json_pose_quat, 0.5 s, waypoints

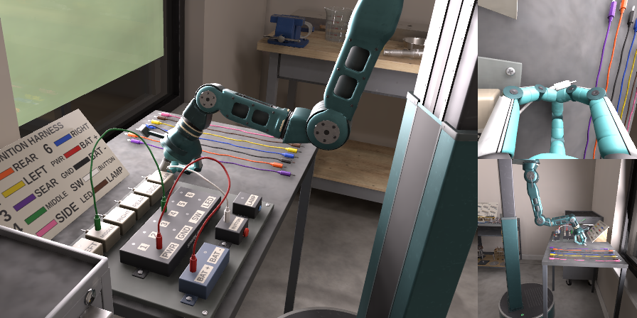R 465 -186 807, 15 -49 -86, -70 -67 26, 0, tips 0 -9 137, 4 2 137, -8 4 136. Base. Camera 434 888 1397, -11 -88 -46, -99 9 6
{"arm": {"position": [0.465, -0.186, 0.807], "rotation": [0.207, 0.898, -0.352, 0.163], "gripper": 0.000, "thumb": [0.000, -0.009, 0.137], "index": [0.004, 0.002, 0.137], "middle": [-0.008, 0.004, 0.136]}, "base": [0.000, 0.000, 0.000]}

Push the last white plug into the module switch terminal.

{"arm": {"position": [0.477, -0.166, 0.875], "rotation": [0.226, 0.855, -0.446, 0.141], "gripper": 0.014, "thumb": [0.000, -0.015, 0.136], "index": [0.013, 0.007, 0.136], "middle": [-0.013, 0.008, 0.137]}}
